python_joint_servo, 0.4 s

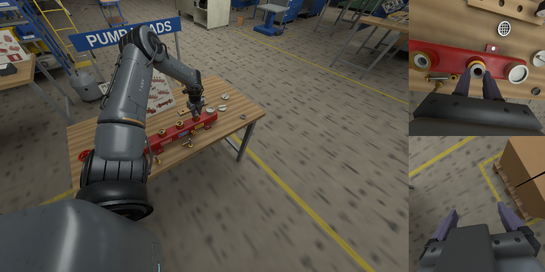R joints -29 18 -14 131 6 -72 17, 348 -219 848, 48 0 -88, 0 -100 0, 94. L joints -28 117 -31 82 -28 23 29, 312 749 951, 5 13 -99, 94 32 9, 30. Torso joints 467. Base. Head 75 52. Camera 180 73 1594, 16 60 -78, 96 -26 0
right.servo_j([-0.504, 0.316, -0.239, 2.282, 0.102, -1.249, 0.296])
right.gripper.move(0.094)
left.servo_j([-0.490, 2.042, -0.544, 1.428, -0.490, 0.404, 0.499])
left.gripper.move(0.030)
torso.move(0.467)
base.move(0.000, 0.000, 0.000)
head.move(1.305, 0.900)

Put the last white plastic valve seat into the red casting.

right.servo_j([-0.504, 0.318, -0.241, 2.283, 0.104, -1.249, 0.296])
left.servo_j([-0.443, 2.022, -0.585, 1.453, -0.460, 0.362, 0.498])
left.gripper.move(0.020)
head.move(1.304, 0.901)
